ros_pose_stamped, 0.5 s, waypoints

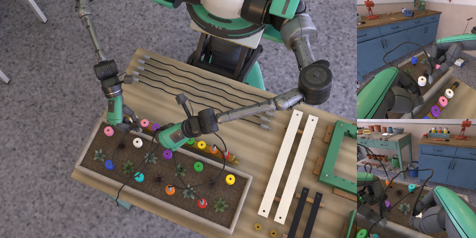R 577 -119 175, -3 58 -81, 100 1 -3, 0, tips 15 38 125, 16 53 126, 7 44 69, -10 41 61, -21 40 56. L 555 -38 172, -27 -52 -81, -90 43 3, 0, tips 16 -40 125, 16 -56 127, 6 -44 68, -10 -42 61, -22 -40 55. Base. Camera 903 270 1413, -31 -20 -93, -40 92 -7
right_pose: {position: {x: 0.5768, y: -0.1194, z: 0.1752}, orientation: {x: -0.672, y: -0.674, z: -0.206, w: 0.227}}
right_gripper: {position: 0.0000}
right_thumb: {thumb_x: 0.0155, thumb_y: 0.0381, thumb_z: 0.1248}
right_index: {index_x: 0.0163, index_y: 0.0530, index_z: 0.1260}
right_middle: {middle_x: 0.0066, middle_y: 0.0437, middle_z: 0.0686}
right_ring: {ring_x: -0.0097, ring_y: 0.0408, ring_z: 0.0606}
right_little: {little_x: -0.0214, little_y: 0.0396, little_z: 0.0556}
left_pose: {position: {x: 0.5553, y: -0.0384, z: 0.1724}, orientation: {x: 0.513, y: -0.800, z: 0.155, w: 0.269}}
left_gripper: {position: 0.0000}
left_thumb: {thumb_x: 0.0155, thumb_y: -0.0402, thumb_z: 0.1250}
left_index: {index_x: 0.0158, index_y: -0.0559, index_z: 0.1267}
left_middle: {middle_x: 0.0063, middle_y: -0.0439, middle_z: 0.0682}
left_ring: {ring_x: -0.0103, ring_y: -0.0417, ring_z: 0.0605}
left_little: {little_x: -0.0218, little_y: -0.0401, little_z: 0.0550}
base: {forward: 0.0000, left: 0.0000, turn_left: 0.000}

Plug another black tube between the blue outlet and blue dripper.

right_pose: {position: {x: 0.5766, y: -0.1194, z: 0.1713}, orientation: {x: -0.671, y: -0.675, z: -0.211, w: 0.223}}
right_thumb: {thumb_x: 0.0160, thumb_y: 0.0473, thumb_z: 0.1220}
right_index: {index_x: 0.0178, index_y: 0.0430, index_z: 0.1227}
right_middle: {middle_x: 0.0066, middle_y: 0.0437, middle_z: 0.0687}
right_ring: {ring_x: -0.0099, ring_y: 0.0415, ring_z: 0.0598}
right_little: {little_x: -0.0211, little_y: 0.0396, little_z: 0.0558}
left_pose: {position: {x: 0.5557, y: -0.0380, z: 0.1668}, orientation: {x: 0.511, y: -0.803, z: 0.160, w: 0.261}}
left_gripper: {position: 0.0002}
left_thumb: {thumb_x: 0.0160, thumb_y: -0.0497, thumb_z: 0.1222}
left_index: {index_x: 0.0186, index_y: -0.0427, index_z: 0.1231}
left_middle: {middle_x: 0.0063, middle_y: -0.0439, middle_z: 0.0653}
left_ring: {ring_x: -0.0102, ring_y: -0.0426, ring_z: 0.0581}
left_little: {little_x: -0.0217, little_y: -0.0410, little_z: 0.0529}
